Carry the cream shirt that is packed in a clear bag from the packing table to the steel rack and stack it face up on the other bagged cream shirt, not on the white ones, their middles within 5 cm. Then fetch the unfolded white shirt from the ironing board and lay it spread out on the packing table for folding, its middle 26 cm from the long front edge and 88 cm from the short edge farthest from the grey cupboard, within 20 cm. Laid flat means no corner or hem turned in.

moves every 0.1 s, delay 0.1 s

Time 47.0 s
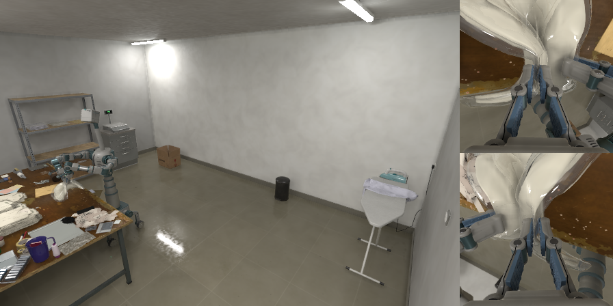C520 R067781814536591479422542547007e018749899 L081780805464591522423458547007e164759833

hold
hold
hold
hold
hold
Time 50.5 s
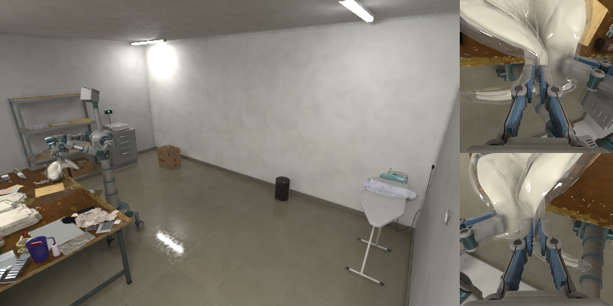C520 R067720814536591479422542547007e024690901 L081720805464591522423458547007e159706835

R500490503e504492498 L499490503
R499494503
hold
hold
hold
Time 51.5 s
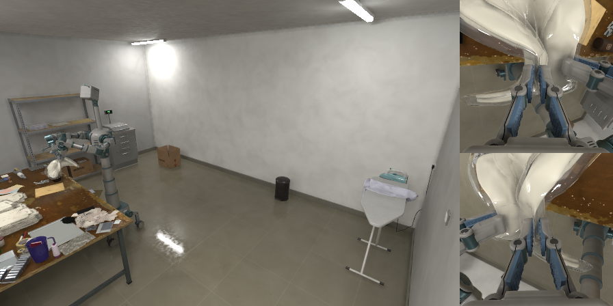C520 R067717814535591479422541547007e023685902 L081717805464591522423458547007e159702835

B489486484
B486481479
B482476474
B478472469
B474468464
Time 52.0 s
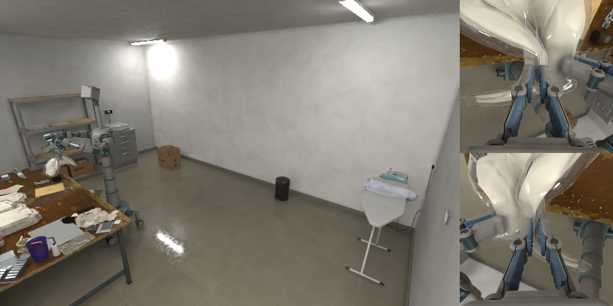C520 R052717828534591476426541553007e014685917 L066717818465590525427457553007e147702841

B471464459
R502498505 B468461455
B465458451
B462455447
B460452444
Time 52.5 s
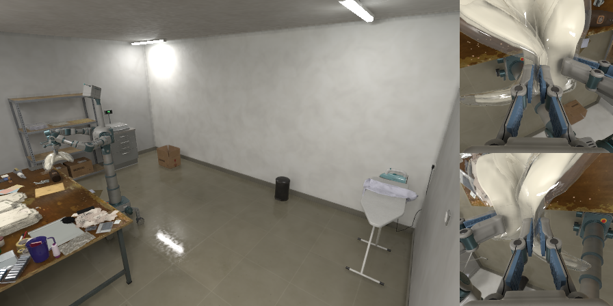C520 R023717865529591471436542565007e002685956 L035717853470591530436458565007e121702860

B458450442
B456448439
B454446437
B453445436
B453444435
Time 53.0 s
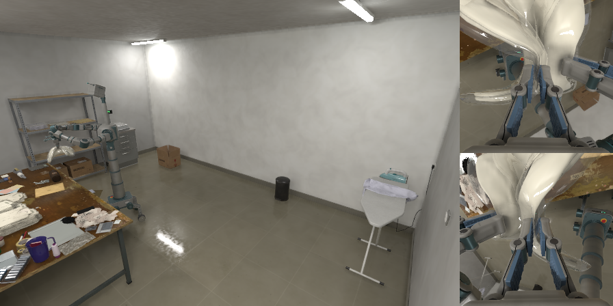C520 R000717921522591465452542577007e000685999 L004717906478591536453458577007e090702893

B452444434
B452444434
B453445435
B454446437
R503498500 B454447438
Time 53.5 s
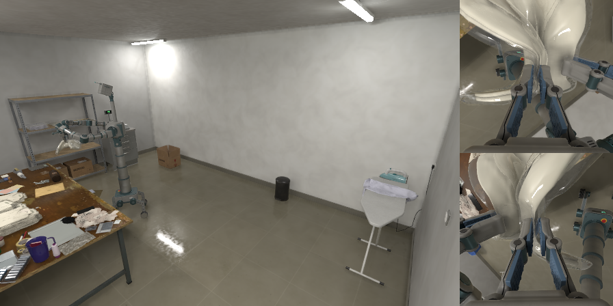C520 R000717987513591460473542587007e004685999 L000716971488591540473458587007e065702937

B456448439
B458450442
B461453445
B463455448
B466458452
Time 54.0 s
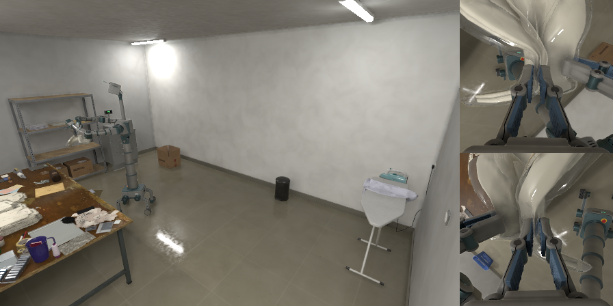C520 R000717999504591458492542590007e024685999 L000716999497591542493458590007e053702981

B468461456
B471465460
B475469464
B479474469
B482478475
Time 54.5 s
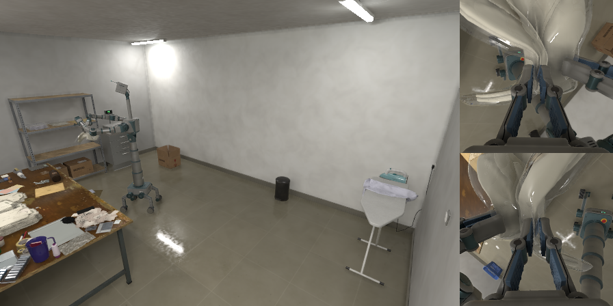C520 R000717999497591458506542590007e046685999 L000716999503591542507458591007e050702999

B486483480
B490487485
B494492491
hold
B503498498
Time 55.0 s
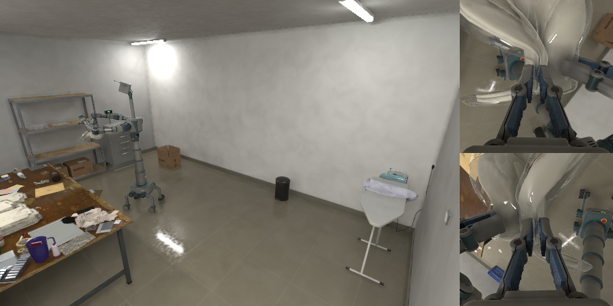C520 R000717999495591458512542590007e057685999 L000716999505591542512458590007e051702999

B509496495
B516492492
B522489489
B528485486
B534482482
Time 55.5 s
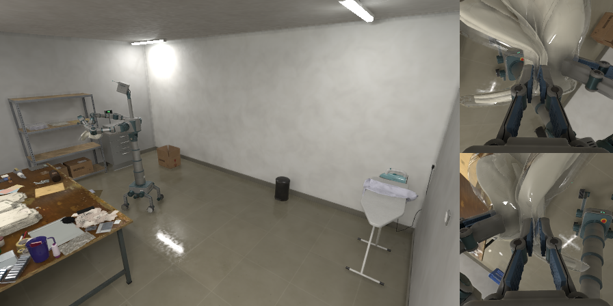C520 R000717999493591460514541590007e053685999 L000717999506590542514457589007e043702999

B539479479
B544477477
B548475475
B552474472
B555472470
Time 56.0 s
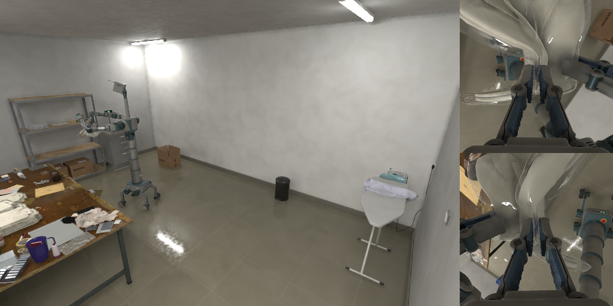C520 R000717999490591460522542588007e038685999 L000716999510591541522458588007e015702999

B558470469
B561468468
B563466466
B564465466
B564465466
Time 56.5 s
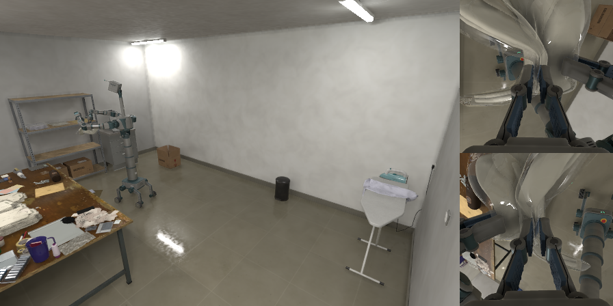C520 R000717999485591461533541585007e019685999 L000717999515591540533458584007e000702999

B563466466
B562467466
B562468467
B560469468
B557470469
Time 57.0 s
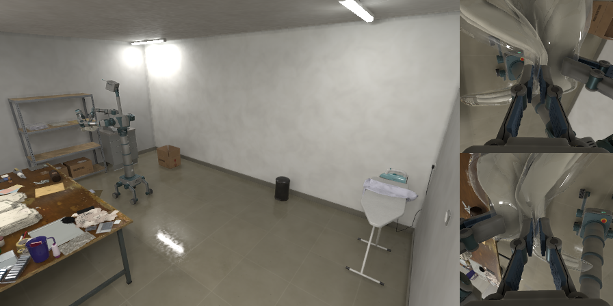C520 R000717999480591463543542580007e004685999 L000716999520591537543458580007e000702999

B553472471
B549474474
B545476476
B541478478
B536481481
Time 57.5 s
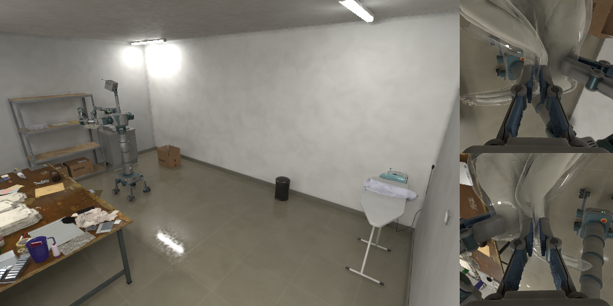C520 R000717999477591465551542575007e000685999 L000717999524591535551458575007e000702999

B530485484
B524488487
B518491490
B512494494
hold
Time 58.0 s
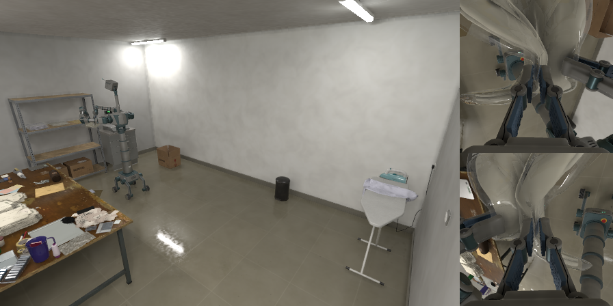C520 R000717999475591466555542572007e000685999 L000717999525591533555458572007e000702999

B504500500
B510501500
B519501501
B527501502
B536501503
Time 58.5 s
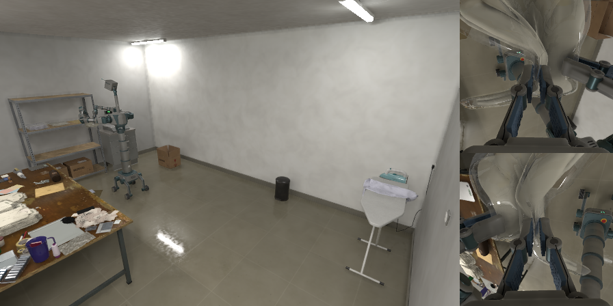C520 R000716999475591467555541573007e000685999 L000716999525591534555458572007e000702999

B544501503
B550502504
B556502504
B561503504
B565503504
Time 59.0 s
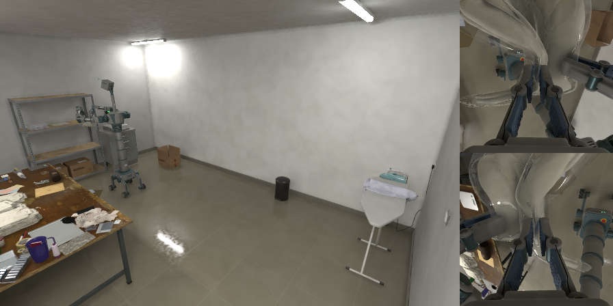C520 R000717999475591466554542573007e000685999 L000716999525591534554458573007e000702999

B568503505
B570503505
B570503505
B569503505
B568503505
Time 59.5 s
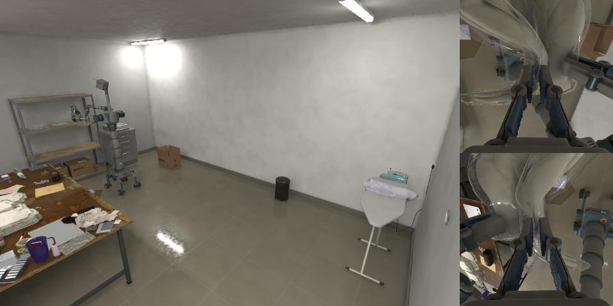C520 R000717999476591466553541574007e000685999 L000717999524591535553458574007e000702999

B566503504
B562502504
B557502504
B551502503
B544502503
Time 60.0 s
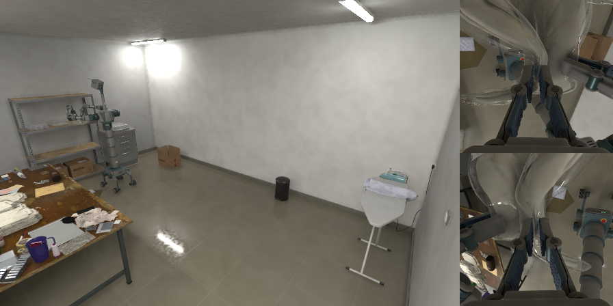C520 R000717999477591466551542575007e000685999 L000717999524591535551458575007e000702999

B537502503
B530502502
B521501501
B512500501
hold
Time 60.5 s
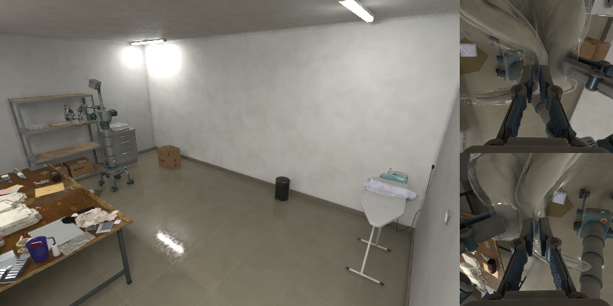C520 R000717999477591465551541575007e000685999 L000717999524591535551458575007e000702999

hold
hold
hold
hold
hold
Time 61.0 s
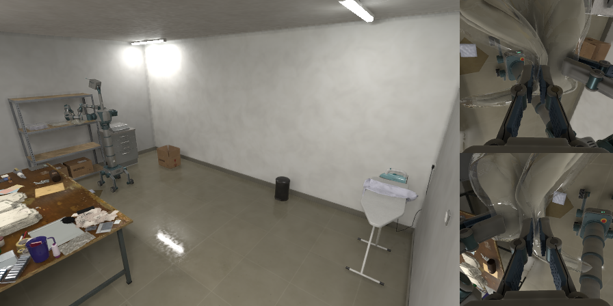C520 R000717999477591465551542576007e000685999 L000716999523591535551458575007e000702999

hold
hold
hold
hold
R503499501500500500500 L502498500500500500500
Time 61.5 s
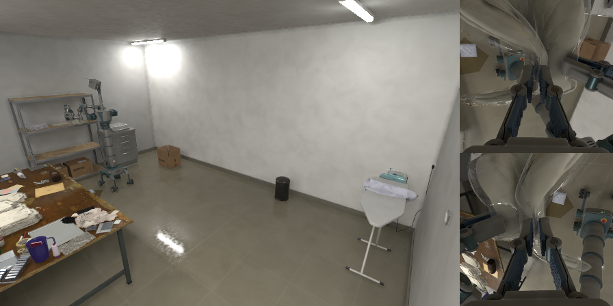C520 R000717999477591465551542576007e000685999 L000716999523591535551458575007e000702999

hold
hold
R503498499 L503498501
hold
hold
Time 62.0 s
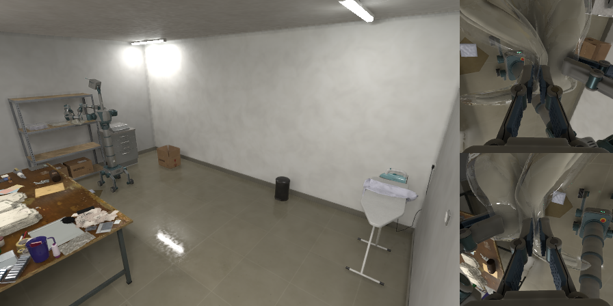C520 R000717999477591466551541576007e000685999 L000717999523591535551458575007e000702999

hold
hold
hold
hold
hold
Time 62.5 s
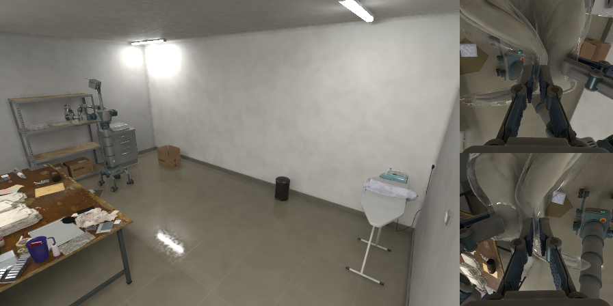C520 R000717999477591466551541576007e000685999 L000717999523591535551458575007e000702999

hold
hold
hold
hold
hold
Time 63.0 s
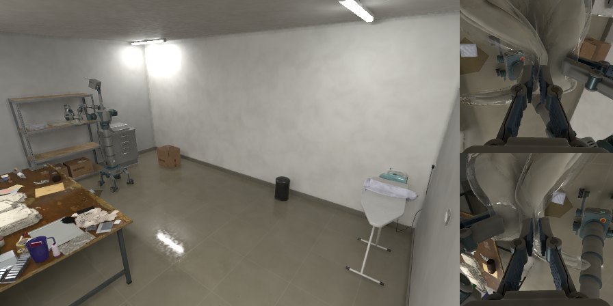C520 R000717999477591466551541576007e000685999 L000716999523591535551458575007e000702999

hold
hold
hold
hold
hold
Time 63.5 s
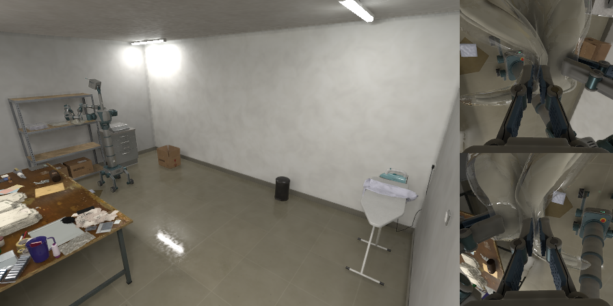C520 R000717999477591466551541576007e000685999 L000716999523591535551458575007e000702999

hold
R503498500
hold
hold
hold
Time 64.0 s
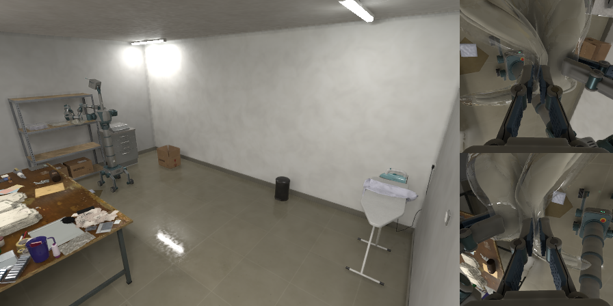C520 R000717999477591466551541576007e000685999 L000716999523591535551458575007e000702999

hold
hold
hold
hold
hold
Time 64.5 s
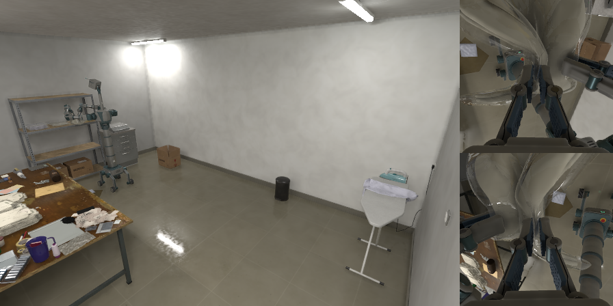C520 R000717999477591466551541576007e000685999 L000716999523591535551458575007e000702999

hold
hold
hold
hold
R501495501500501502500 L501495502501501501500
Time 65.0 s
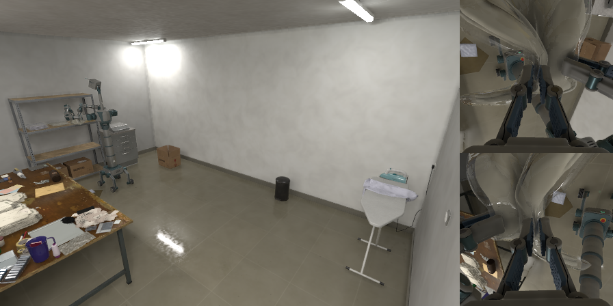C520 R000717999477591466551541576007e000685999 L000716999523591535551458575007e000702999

R499491503500501503500 L498492503503501501500
R495485505500502505500 L494486506505503502500
R492480507500504508500 L491481508506504503500
R491478508501504509500 L489479509506504503500
R492478508501504508500 L490479510507504504500
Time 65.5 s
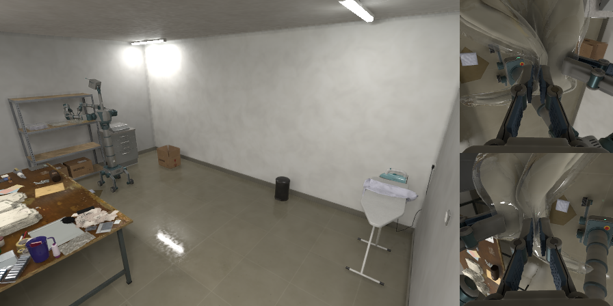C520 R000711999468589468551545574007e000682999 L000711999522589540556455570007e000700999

R494483506500503506500 L493484507506503503500
R497489503500502505500 L497489504504502502500
R500494501 L500494502
hold
hold
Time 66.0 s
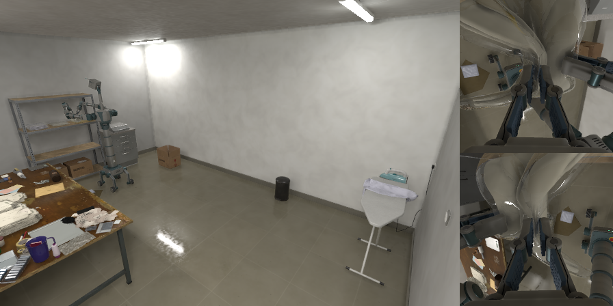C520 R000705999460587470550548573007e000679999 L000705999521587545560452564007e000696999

hold
B501500500
B507503500
B518508499
B531513498
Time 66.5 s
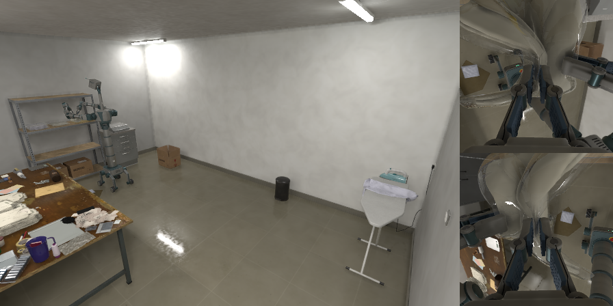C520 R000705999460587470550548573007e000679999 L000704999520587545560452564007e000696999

L494502501 B541517497
B549521497
B555523496
B558523496
B558523496
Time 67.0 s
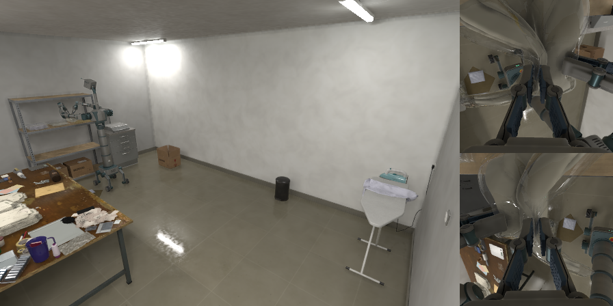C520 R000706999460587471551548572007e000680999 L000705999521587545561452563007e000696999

B555522497
B549519497
B540516497
B529512498
R510495500 B518508498
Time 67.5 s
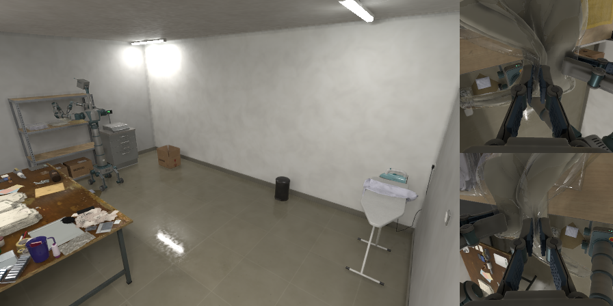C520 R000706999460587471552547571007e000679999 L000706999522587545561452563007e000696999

hold
B501501500
B500500500
B502501500
B503502500
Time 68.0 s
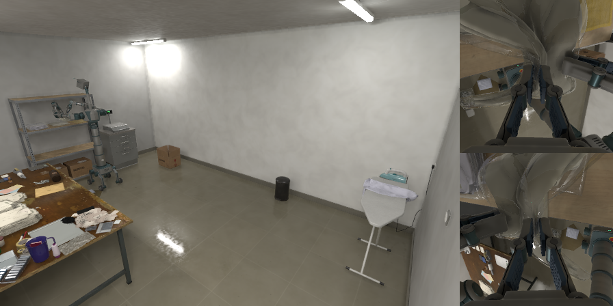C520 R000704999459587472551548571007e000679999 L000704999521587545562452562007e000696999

R498502501 B504502500
B505502500
B506503500
B507503499
R503497499 B508503499
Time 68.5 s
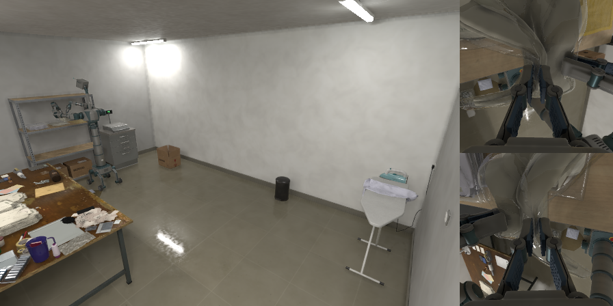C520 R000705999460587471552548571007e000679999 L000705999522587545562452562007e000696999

B508503500
B509503500
B509503499
B510504499
B510504499
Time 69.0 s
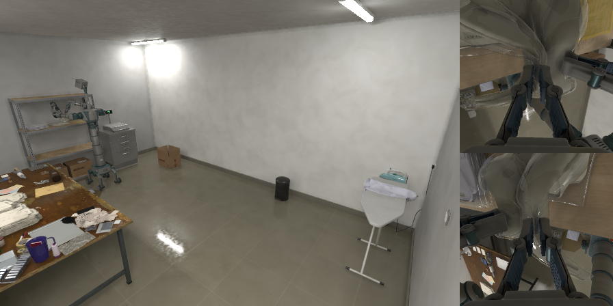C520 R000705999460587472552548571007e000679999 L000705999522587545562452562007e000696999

B510504500
B510504500
B510505499
B509504499
B509504499
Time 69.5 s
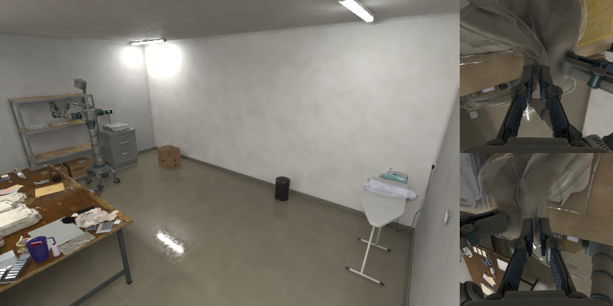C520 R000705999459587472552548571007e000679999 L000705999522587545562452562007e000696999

B509504500
B509504500
B509503499
B508503499
B507503500
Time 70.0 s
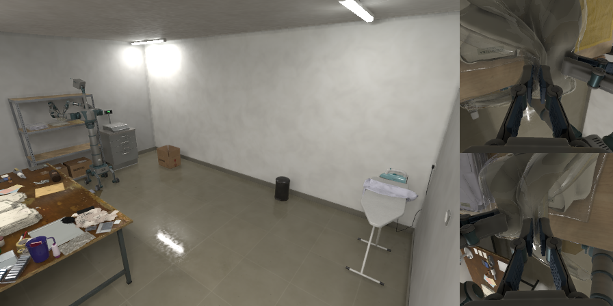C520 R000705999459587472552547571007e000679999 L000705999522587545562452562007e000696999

B506503500
B506502499
B505502499
B504502500
B503501500
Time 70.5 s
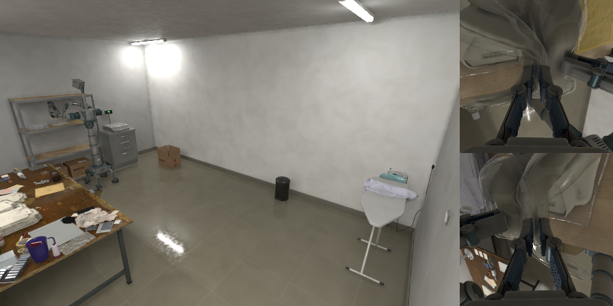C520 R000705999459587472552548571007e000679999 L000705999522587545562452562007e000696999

hold
B501500500
hold
R504498500
B501501500
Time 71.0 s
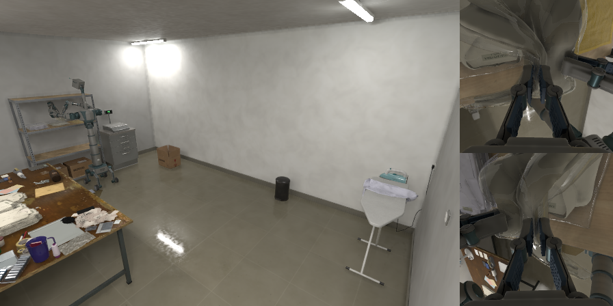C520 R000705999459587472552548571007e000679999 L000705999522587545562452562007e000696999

hold
B501501500
B502501500
hold
B502501500
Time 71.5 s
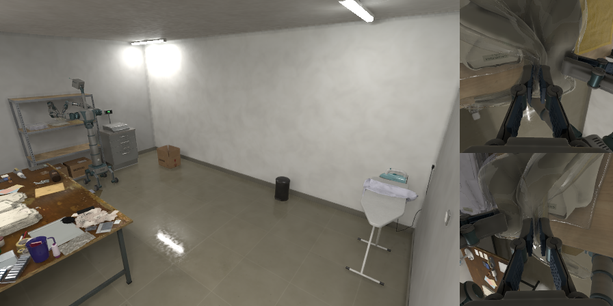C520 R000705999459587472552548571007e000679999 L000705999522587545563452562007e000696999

B503501500
B503501500
B503501499
B503501499
B504501500
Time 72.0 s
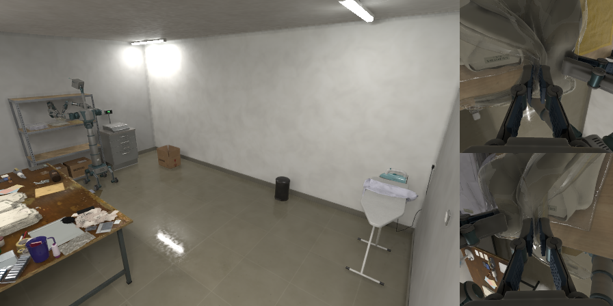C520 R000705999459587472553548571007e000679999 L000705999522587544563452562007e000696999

B504502500
B504502500
B504502500
B505502500
B505502499
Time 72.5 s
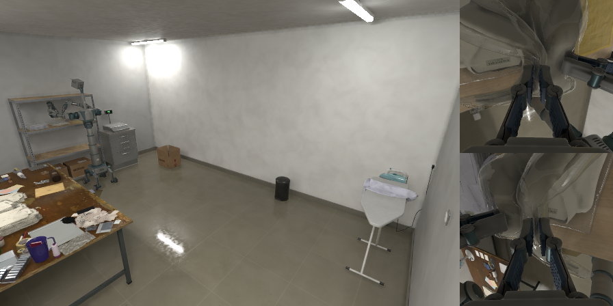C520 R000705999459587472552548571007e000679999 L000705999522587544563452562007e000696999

B504502499
B504503500
B505503500
B505502499
B505502499
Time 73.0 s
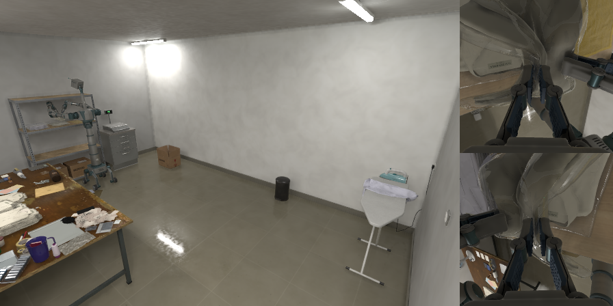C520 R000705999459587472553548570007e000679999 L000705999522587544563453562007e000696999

B505502500
B505502500
B505502500
B505503500
B505503500
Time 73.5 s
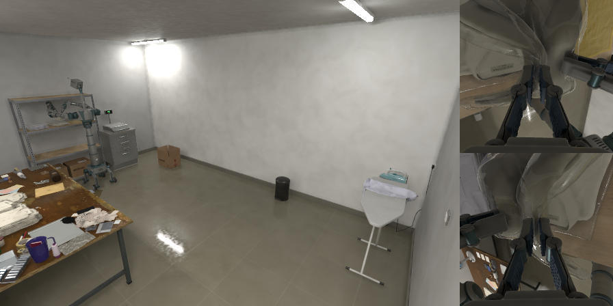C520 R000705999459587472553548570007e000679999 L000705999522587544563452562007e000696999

B504502499
B504502499
B504502500
B505502500
B504501500
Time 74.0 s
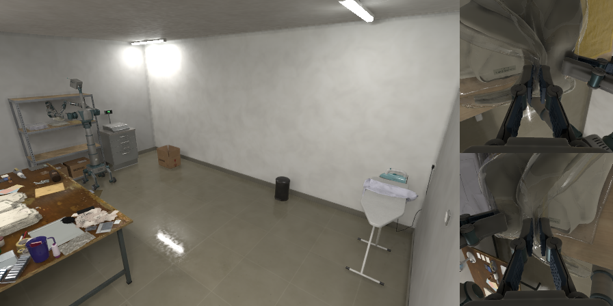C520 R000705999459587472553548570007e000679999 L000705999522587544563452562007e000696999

B504501500
B504502500
B504502499
B503501499
B503501500
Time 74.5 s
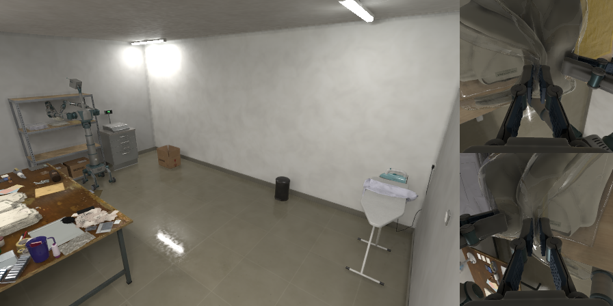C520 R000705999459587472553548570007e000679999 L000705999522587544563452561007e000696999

B503501500
B503501500
hold
B501501500
B501501500
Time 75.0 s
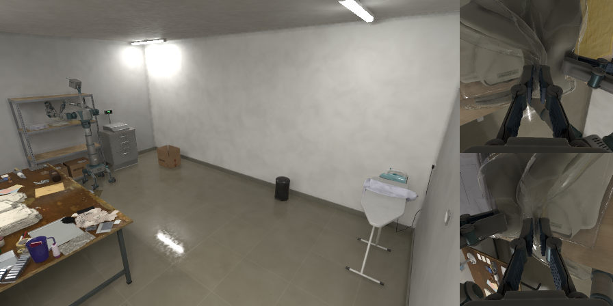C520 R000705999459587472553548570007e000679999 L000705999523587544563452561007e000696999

B502501500
hold
hold
hold
B502500500
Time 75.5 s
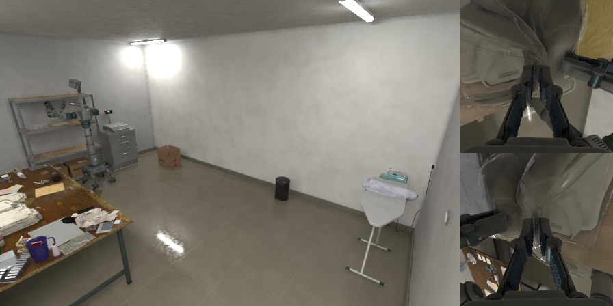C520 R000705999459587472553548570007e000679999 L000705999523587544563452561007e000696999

B504501499
B506503499
B508503500
B509503500
B509503499
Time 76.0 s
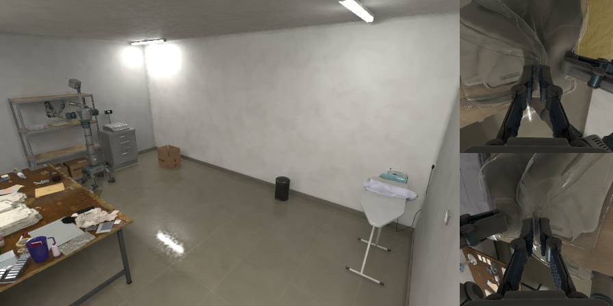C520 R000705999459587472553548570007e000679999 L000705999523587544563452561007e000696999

B508503499
B507503500
B505502500
hold
hold
